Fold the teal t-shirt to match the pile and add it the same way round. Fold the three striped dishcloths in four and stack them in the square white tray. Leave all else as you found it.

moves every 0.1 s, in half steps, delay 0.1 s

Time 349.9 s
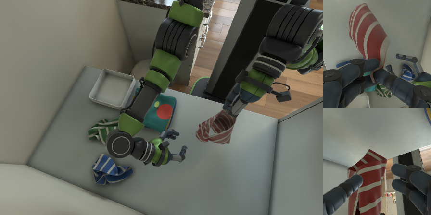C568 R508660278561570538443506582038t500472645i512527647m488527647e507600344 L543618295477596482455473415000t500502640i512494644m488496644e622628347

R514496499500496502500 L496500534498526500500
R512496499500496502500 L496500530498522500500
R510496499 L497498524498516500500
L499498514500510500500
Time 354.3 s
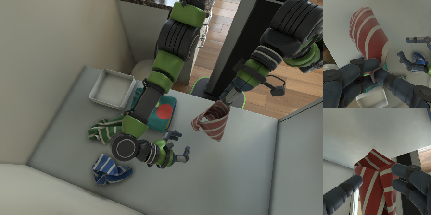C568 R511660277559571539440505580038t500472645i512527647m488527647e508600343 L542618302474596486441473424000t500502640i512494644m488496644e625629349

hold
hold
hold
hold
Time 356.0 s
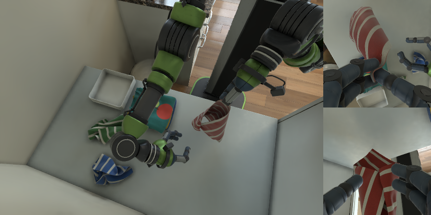C568 R511660277559571539440505580038t500472645i512527647m488527647e508600343 L542618302474596486441473424000t500502640i512494644m488496644e625629349

hold
hold
hold
hold
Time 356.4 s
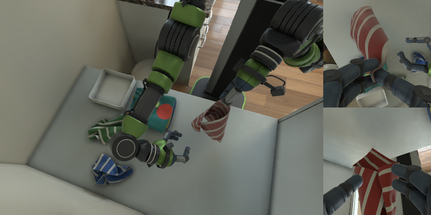C568 R511660277559571539440505580038t500472645i512527647m488527647e508600343 L542618302474596486441473424000t500502640i512494644m488496644e625629349

hold
R504494506t500505500i500495500m500495500
R506490508 L502502502
R513484513500500498500t500505500i500495500m500495500 L504504500
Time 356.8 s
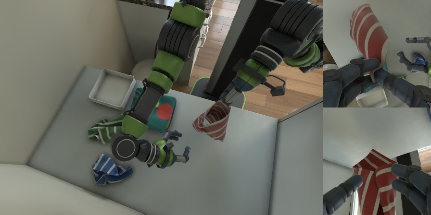C568 R511660277559571539440505580036t500473645i512526647m488526647e509601343 L542618302474596486441473424000t500502640i512494644m488496644e625629349

R517478517t500503499i500497499m500497499 L504508500498502500500
R521472521502500496500t500511496i500491497m500491497 L504508498
R523470525504500496500t500504499i500497499m500497499 L504510498
R523470525504500494500t500509497i500493498m500493498 L502510498500502500500
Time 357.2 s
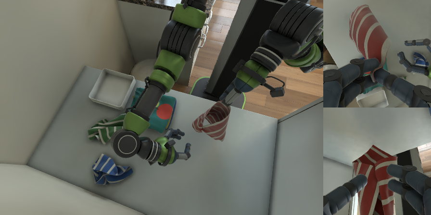C568 R513657279560570539440506580023t500480644i512520646m488520646e510604346 L542620301474596485440472425000t500502640i512494644m488496644e626629349

R523470525t500495502i500503501m500503501 L502510498
R521468525502498494500i500503502m500503502 L502510498500504500500
R521468525504498496500i500504502 L502510498
R523468525504498494500t500498501 L504512496
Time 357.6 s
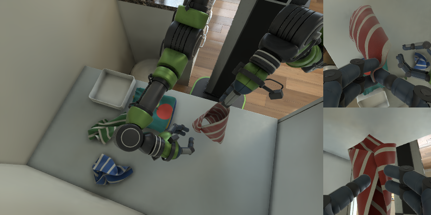C568 R516652283561568540441506580020t500481644i512518646m488518646e513608350 L542621301474596486439472425000t500502640i512494644m488496644e627629349

R523468525 L504512496500502500500
R523468525504500494500 L504512496
R523470525 L504510498500502500500
R523468523504500494500 L502510498
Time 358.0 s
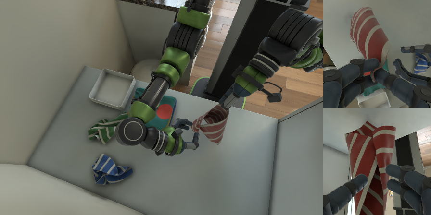C568 R519648286563566542440506580024t500479645i512520647m488520647e515611353 L542623300474596486438472426000t500502640i512494644m488496644e628629350

R523468525 L502510498500504500500
R521470525504500496500 L502510498
R521470523502500496500 L504510498
R517476519502500496500 L504508500
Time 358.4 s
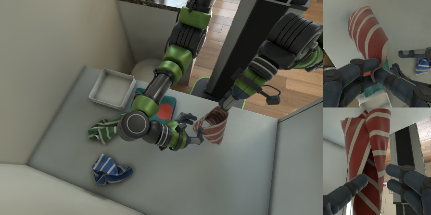C568 R523643290564564543440507580024t500479645i512520647m488520647e517614356 L542625299474596486437473427000t500502640i512494644m488496644e629629350

R515482513 L502506500
R508488508
hold
hold
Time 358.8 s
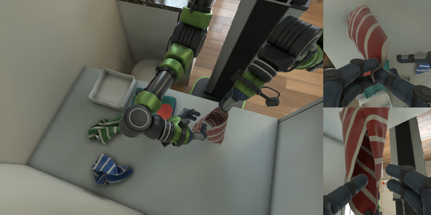C568 R525640292565562543441507580024t500479645i512520647m488520647e518615358 L542626299474596486437473427000t500502640i512494644m488496644e630630350

hold
hold
hold
hold
hold
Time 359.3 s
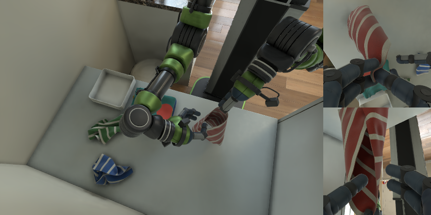C568 R525640292566562543440507580024t500479645i512520647m488520647e518615358 L542626299474596487437473427000t500502640i512494644m488496644e630630350

hold
hold
hold
hold
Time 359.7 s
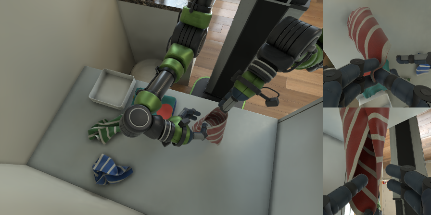C568 R525640292566562543440507580024t500479645i512520647m488520647e518615358 L542626299474596487437473427000t500502640i512494644m488496644e630630350

hold
hold
hold
hold
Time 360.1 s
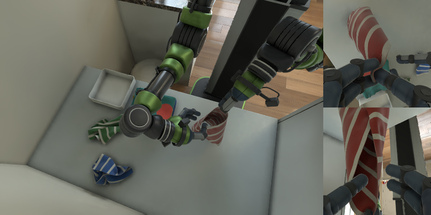C568 R525640292566562543441507580024t500479645i512520647m488520647e518615358 L542626299474596487437473427000t500502640i512494644m488496644e630630350

hold
hold
hold
hold
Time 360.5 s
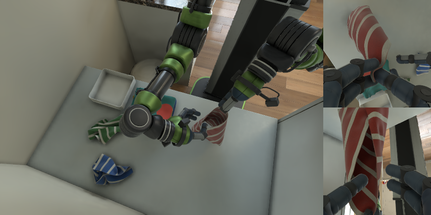C568 R525640292566562543441507580024t500479645i512520647m488520647e518615358 L542626299474596487437473427000t500502640i512494644m488496644e630630350

hold
hold
R508504506i500499500m500499500
R513508509t500504499i500497499m500496499
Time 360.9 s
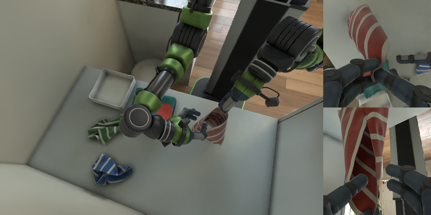C568 R525640292566562543441507580024t500479645i512520647m488520647e518615358 L542626299474596487437473427000t500502640i512494644m488496644e630630350

R521516515t500499500i500499500m500499500
R525520519t500500501
R529524520
R531526522
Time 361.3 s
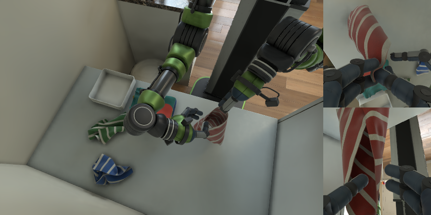C568 R527642294565562543441507580022t500479646i512519647m488518647e520617360 L542626299474596487437473427000t500502640i512494644m488496644e630630350

R531528522
R531528522
R531528522t500500499
R531526522
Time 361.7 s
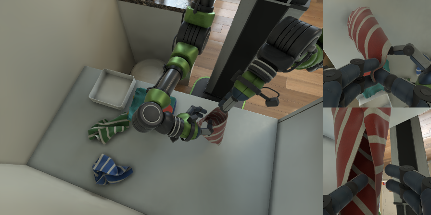C568 R532647297565562543440507580022t500480646i512519647m488519647e523620364 L542626299474596487437473427000t500502640i512494644m488496644e630630350

R527522520
R523518517
hold
R508506506
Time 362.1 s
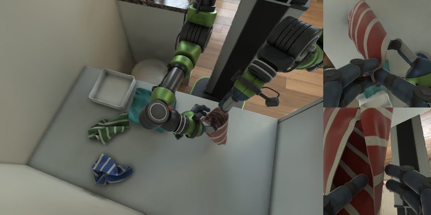C568 R536650300565562543440507580022t500480645i512519647m488519647e525622368 L542626299474596487437473427000t500502640i512494644m488496644e630630350

hold
hold
hold
hold
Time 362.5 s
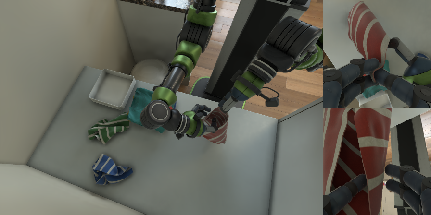C568 R537651300566562543440507580022t500480645i512519647m488519647e526622368 L542626299474596487437473427000t500502640i512494644m488496644e630630350

hold
hold
hold
hold
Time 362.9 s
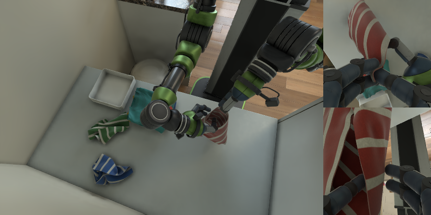C568 R537651300566562543441507580022t500480645i512519647m488519647e526622368 L542626299474596486437473427000t500502640i512494644m488496644e630630350

hold
hold
hold
hold
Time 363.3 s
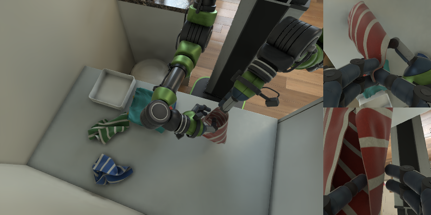C568 R537651300566562543441507580022t500480645i512519647m488519647e526622368 L542626299474596487437473427000t500502640i512494644m488496644e630630350

hold
hold
hold
hold
hold
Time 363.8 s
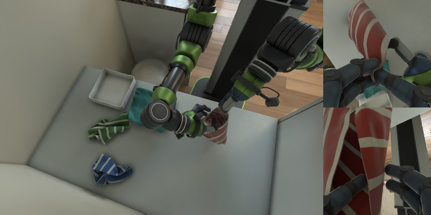C568 R537651300566562543441507580022t500480645i512519647m488519647e526622368 L542626299474596487437473427000t500502640i512494644m488496644e630630350

hold
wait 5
R504498500t500503500i500498500m500498500
Rt500501500i500499500
Ri500499500
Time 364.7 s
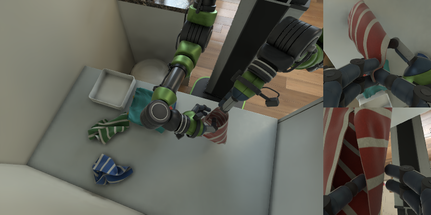C568 R537651300566562543441507580020t500481645i512518647m488518647e526622368 L542626299474596487437473427000t500502640i512494644m488496644e630630350

Rt500501500i500498500m500498500
hold
hold
hold
Rt500501500i500499500m500499500
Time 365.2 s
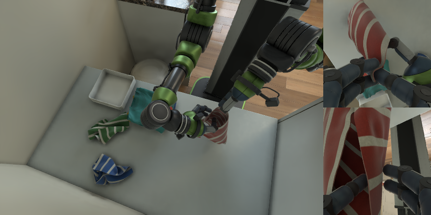C568 R537651300566562543441507580017t500482645i512516647m488516647e526622368 L542626299474596487437473427000t500502640i512494644m488496644e630630350

hold
hold
Rt500501500i500499500m500499500
hold
hold
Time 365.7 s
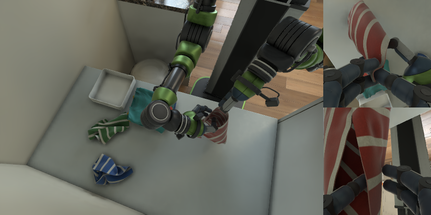C568 R537651300566562543441507580014t500483645i512515647m488515647e526622368 L542626299474596487437473427000t500502640i512494644m488496644e630630350

Ri500499500m500499500
Rt500501500
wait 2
Ri500499500m500499500
hold
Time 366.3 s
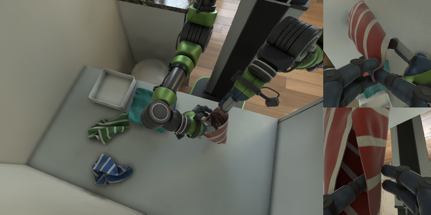C568 R537651300566562543441507580012t500484645i512514646m488514647e526622368 L542626299474596487437473427000t500502640i512494644m488496644e630630350

hold
Rt500501500
hold
Rm500499500
Ri500499500
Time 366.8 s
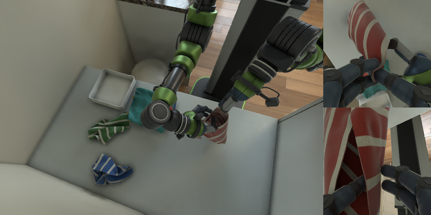C568 R537651300566562543441507580011t500485645i512513646m488513647e526622368 L542626299474596487437473427000t500502640i512494644m488496644e630630350

hold
hold
Rt500501500
hold
Rm500499500
Ri500499500
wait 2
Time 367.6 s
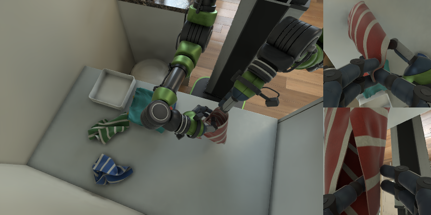C568 R537651300566562543441507580008t500486645i512512646m488511647e526622368 L542626299474596487437473427000t500502640i512494644m488496644e630630350

hold
hold
Rt500501500
hold
